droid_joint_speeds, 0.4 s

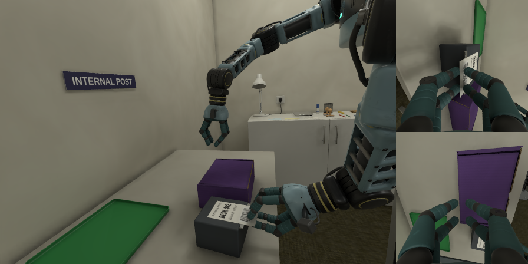R joints 77 4 -113 67 77 -59 -110, 509 10 198, 17 0 -99, -99 -3 -17, 11, tips 19 -14 131, 19 14 131, -19 14 131, -19 -14 131. L joints 28 46 -116 89 -55 -72 -41, 339 238 79, 89 -4 -46, 46 -2 89, 5, tips 19 11 131, 19 -10 131, -19 -10 131, -19 10 131. Torso joints 898. Base. Camera 286 673 382, 38 -90 -20, -92 -37 -9

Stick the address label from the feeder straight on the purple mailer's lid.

[0.00, 0.00, 0.00, 0.00, 0.00, 0.00, 0.00, 0.90, 0.000, 0.000, 0.000, 0.000, 0.000, 0.000, 0.000, 0.000, 0.000, 0.000, 0.000, 0.000, 0.00, 0.00, 0.00, 0.00, 0.00, 0.00, 0.00, 1.00, 0.000, -0.009, 0.000, 0.000, 0.005, 0.000, 0.000, 0.002, -0.002, 0.000, 0.001, -0.002, 0.000, 0.000, 0.000, 0.000]
